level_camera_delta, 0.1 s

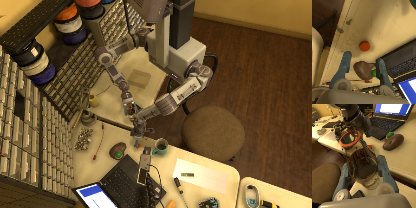R -187 1149 660, 28 37 -88, -95 0 -30, 57. L -149 1213 490, -18 97 -18, -6 -20 -98, 54. Base. Camera 1282, -2 85 53, 100 2 0

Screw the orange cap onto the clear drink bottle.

R500500500500500500492 L500501500500500500500 B500500500
